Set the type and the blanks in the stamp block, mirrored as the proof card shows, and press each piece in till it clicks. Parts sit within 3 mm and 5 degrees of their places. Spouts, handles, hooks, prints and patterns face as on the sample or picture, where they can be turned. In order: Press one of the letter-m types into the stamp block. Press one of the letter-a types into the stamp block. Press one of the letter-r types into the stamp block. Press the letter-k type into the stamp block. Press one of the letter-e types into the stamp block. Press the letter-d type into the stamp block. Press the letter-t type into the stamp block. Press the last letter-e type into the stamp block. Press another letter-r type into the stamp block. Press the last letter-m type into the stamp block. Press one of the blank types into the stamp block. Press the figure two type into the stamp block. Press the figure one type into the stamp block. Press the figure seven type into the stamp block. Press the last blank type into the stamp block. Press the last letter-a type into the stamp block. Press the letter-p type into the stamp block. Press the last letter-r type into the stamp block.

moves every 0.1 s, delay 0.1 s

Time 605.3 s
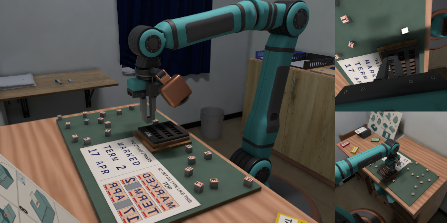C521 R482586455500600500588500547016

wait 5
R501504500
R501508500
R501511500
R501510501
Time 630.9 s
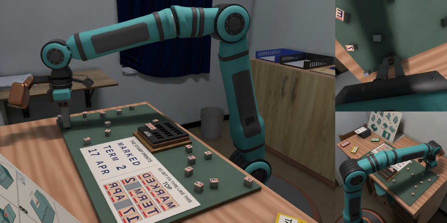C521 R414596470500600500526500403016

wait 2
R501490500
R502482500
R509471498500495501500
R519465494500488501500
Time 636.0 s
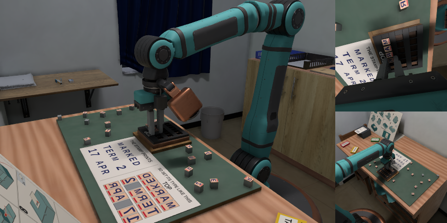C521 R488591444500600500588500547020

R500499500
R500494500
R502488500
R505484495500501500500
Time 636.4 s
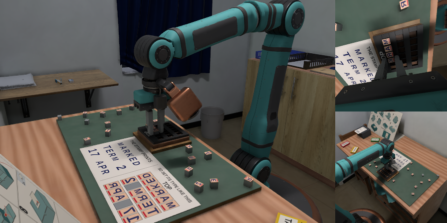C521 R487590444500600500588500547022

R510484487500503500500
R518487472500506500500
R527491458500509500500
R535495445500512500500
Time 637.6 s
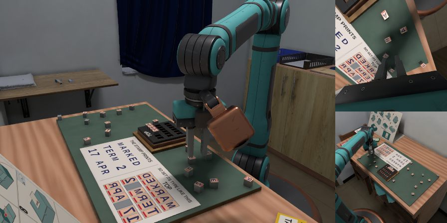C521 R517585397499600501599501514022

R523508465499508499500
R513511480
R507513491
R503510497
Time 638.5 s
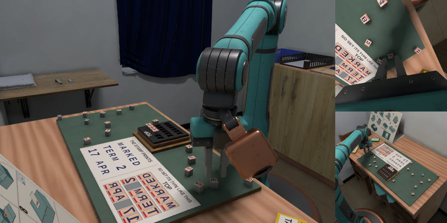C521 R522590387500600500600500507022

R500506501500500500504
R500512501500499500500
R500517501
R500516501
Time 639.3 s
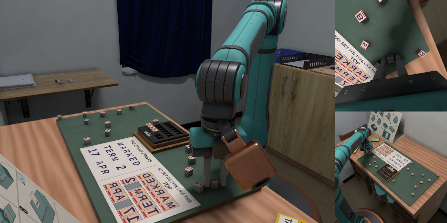C521 R522596387500600500600500508026

R501499501500500500475
hold
hold
hold
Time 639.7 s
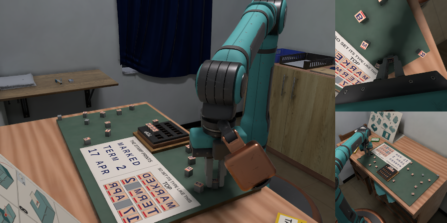C521 R522596387500600500600500508016

R500499501
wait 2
R500491501
R500482502
R496471508500499500500
R491465517500497500500
R480466534500493500500
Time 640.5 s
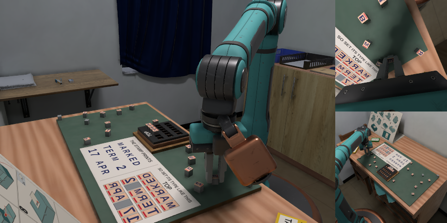C521 R522592388500600500600500508016

R469472550500489500500
R460481565500486501500
R454490574500484501500
R452496579500483501500
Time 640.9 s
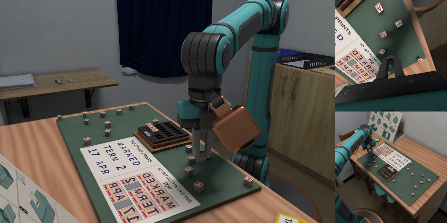C521 R514583400500600500598500518016

R451499580501483501500
R453500577501483501500
R456502572501484501500
R465505558501487500500
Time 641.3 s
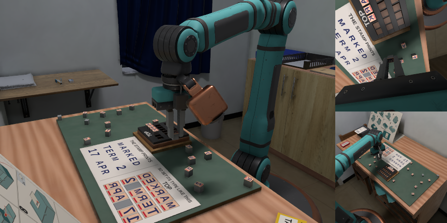C521 R500583424500600499594500535016

R475507543501491500500
R486508525
R493507512
hold
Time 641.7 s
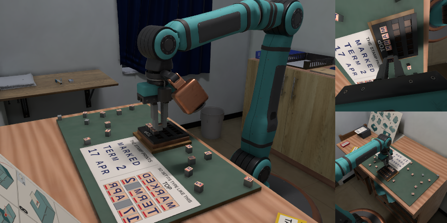C521 R490584439500600499589500546016

R500502502
hold
hold
hold
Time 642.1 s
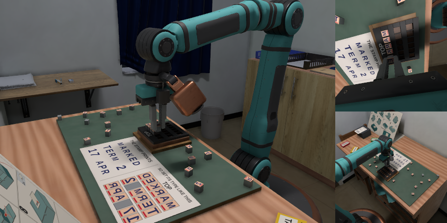C521 R490586440500600500589500546016

hold
R500504500
R501508500
R501511500
R501511500
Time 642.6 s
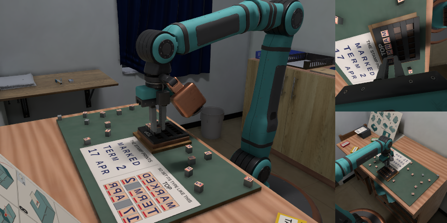C521 R489587440500600500589500546016

R501512501
R501513501
R500514501
R500513500
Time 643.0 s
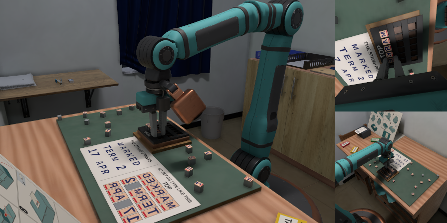C521 R490591440500600500589500546016

R500512500
hold
R500505500
R500500501
R500498501
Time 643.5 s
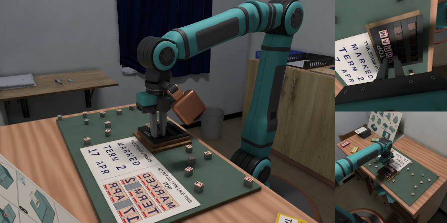C521 R490591440500600500589500546016

hold
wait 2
R501499501500500501510
R500498501500500501506
R501494501
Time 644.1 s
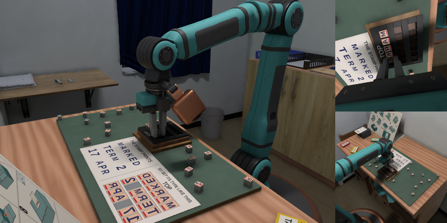C521 R490591440500600500589500546022

R500488502
R498484508500502500500
R494483518500505500510
R487487536500512500500
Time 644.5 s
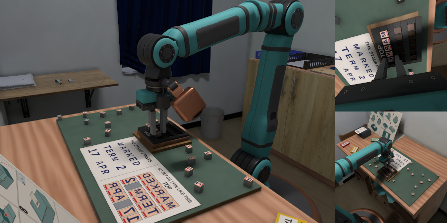C521 R489589441500600500589500546022

R480490555500518500500
R473494571500523500500
R469497582500527500500
R468498587500529500500
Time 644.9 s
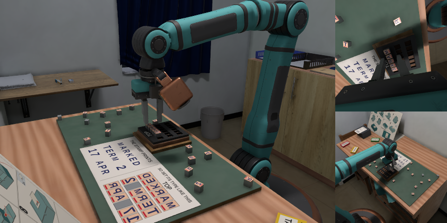C521 R483585457500600499596500529032

R467499590501530500500
R467499591501530500500
R467500591501529500500
R468501587501528501500
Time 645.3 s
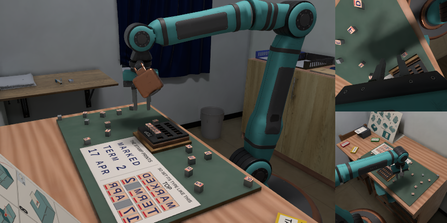C521 R474585481500600499600500501032

R471502581502526501500
R477504565502521501500
R483507547502515500500
R491511528
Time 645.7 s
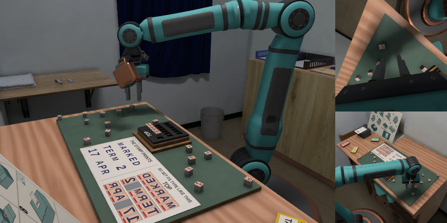C521 R464586506500600499596500473032

R496513514501504500500
R500511505
R501506501
hold
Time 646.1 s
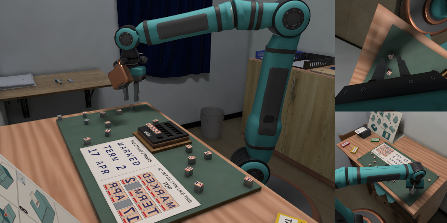C521 R462590513500600500594499466032

hold
hold
hold
R501505500
R501512500
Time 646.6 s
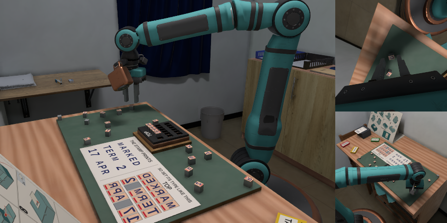C521 R462590513500600500594500466032

R501516500
R502516500
hold
R501505501
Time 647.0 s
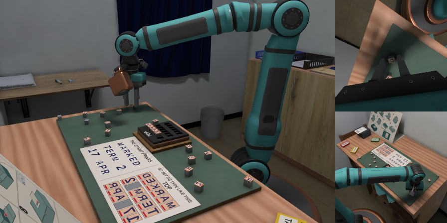C521 R462595512500600500594500466032

R501501501
hold
hold
R502499500500501500469
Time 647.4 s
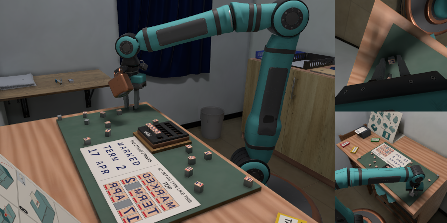C521 R462596513500600500594500466032

hold
hold
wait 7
R502491500
R502482499
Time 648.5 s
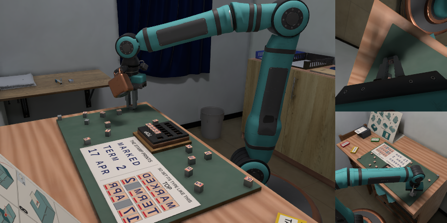C521 R462596513500600500594500465016

R504471493500505501500
R507465485500513501500
R513466468500528500500
R520472453500541500500
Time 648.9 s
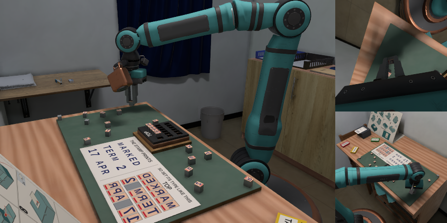C521 R463590511500600500592500462016

R524481441500551500500
R527489437499555500500
R527495435499557500500
R527499435499557500500
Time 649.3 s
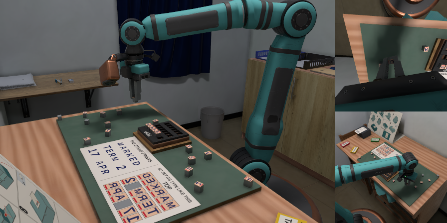C521 R469583495500600501564501424016

R527499434499557500500
R527499435499557501500
R527499435499558501500
R527499435499558500500
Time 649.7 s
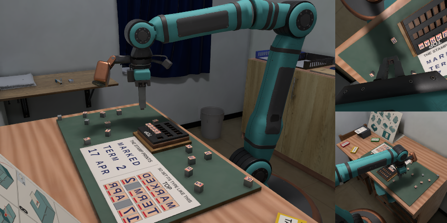C521 R477582475500600500509500400016

R527500435499558500500
R526500435499557499500
R526501434499557499500
R524503440499553499500
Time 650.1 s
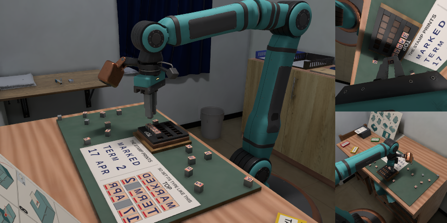C521 R484582455499600500449500414016

R520505452500542500500
R514507468500529500500
R508507483
R504506493
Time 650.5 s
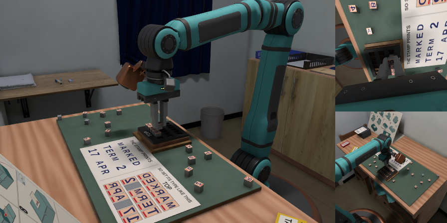C521 R491584439499600500415500448016

hold
R501501500499501500500
hold
hold
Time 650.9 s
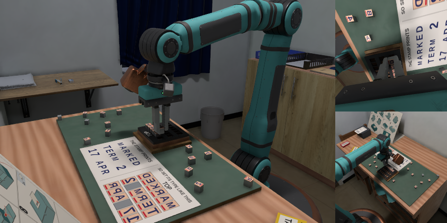C521 R492586437500600500412500453016

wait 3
R500499501
hold
hold
R500504501
R500508501
R500511501
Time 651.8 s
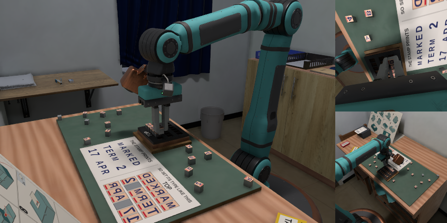C521 R491586437500600500411500453016

R500512501
R501512501
R501513501
R501514500
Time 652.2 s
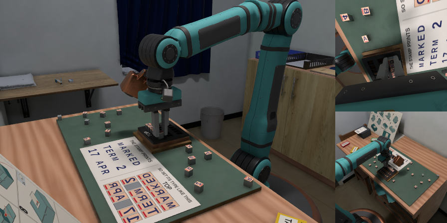C521 R491590437500600500411500453016

R501513500
R500512501
R500511501
R500505501
R500499501
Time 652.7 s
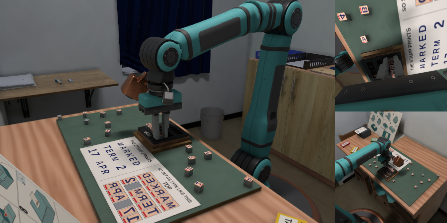C521 R491591437499600500411499453016

R500498501
hold
hold
hold
R501499501500500500510
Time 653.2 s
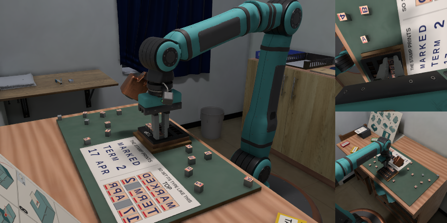C521 R491591437500600500411500454016

R501498501500500500506
R501493501
R500488501500499500500
R494484503500496500500
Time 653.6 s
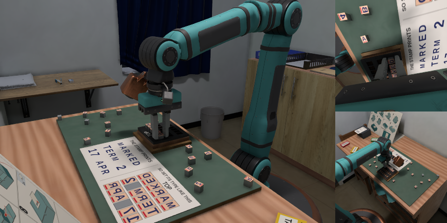C521 R491590437500600500411500454022

R484484507500490500510
R467487515500480500500
R450490523500469500500
R435494530500460500500
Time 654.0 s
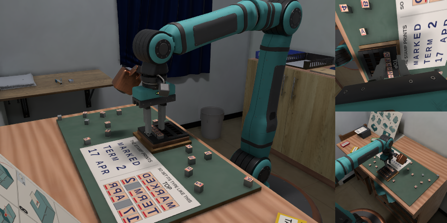C521 R486586439500600500418500443032

R426497534500454500500
R424499535500453501500
R428501533500456501500
R442504527500464501500
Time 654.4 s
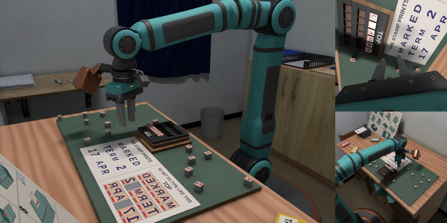C521 R464585449501600500453500412032

R458508519500474501500
R476511511500485501500
R489513505
R497510502
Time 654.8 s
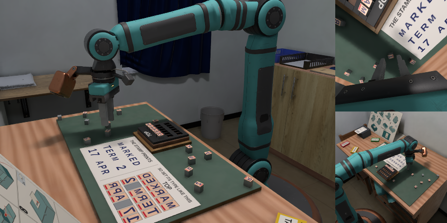C521 R450588455501600499479500402032

R500506501
hold
hold
hold
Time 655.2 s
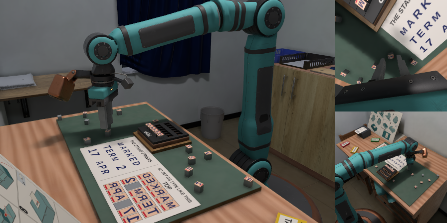C521 R450590455500600500480500402032

hold
hold
R502499500
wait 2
R502505500
R502512500
R502516500
R502515500
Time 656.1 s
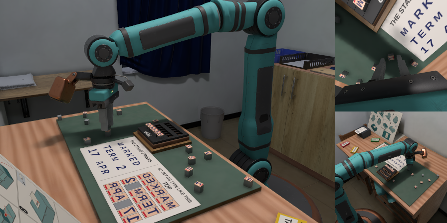C521 R450592455500600500480500402032

R501510500
hold
hold
hold
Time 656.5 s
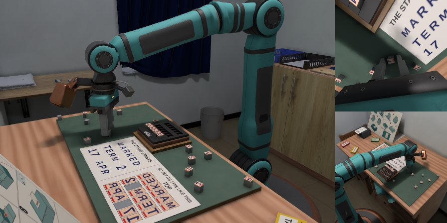C521 R450596455500600500480500402032

R502499500500500500469
hold
hold
hold
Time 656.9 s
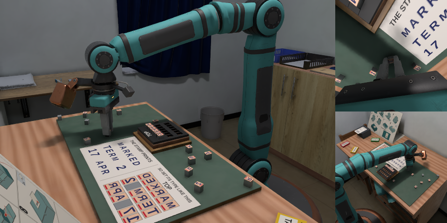C521 R450596455500600500480500402016

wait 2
R501491500
R501482500500499500500
R504471501500494501500
R509465501500487501500
R518466502500473501500
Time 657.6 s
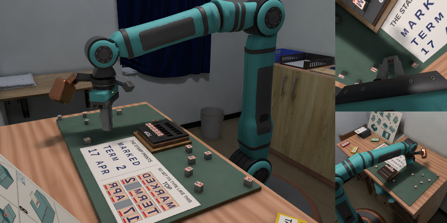C521 R450591455500600500483500402016

R526472503500460500500
R533481504500447500500
R538489504500439500500
R540495504500435500500
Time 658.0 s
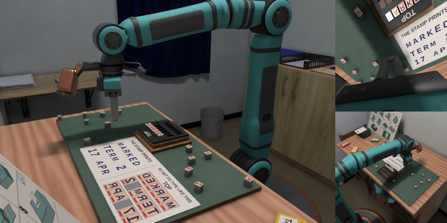C521 R458583456500600500525500403016

R541497504500434500500
R541499504500433500500
R541499505500433499500
R541499505500433499500
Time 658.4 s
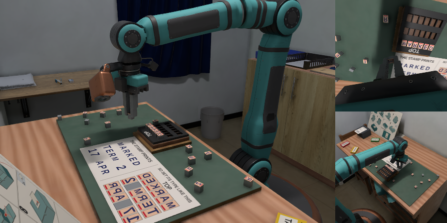C521 R470582457499600500582501443016

R541499505500434499500
R539500504500436500500
R536501504500441500500
R529504503500453500500
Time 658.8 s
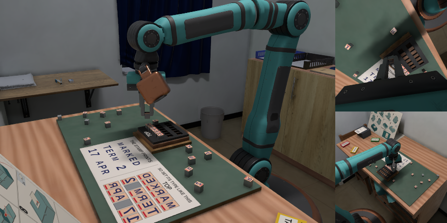C521 R482583458499600500600501510016

R521507503500466499500
R512508502500481499500
R506507501
R502504501500497500500
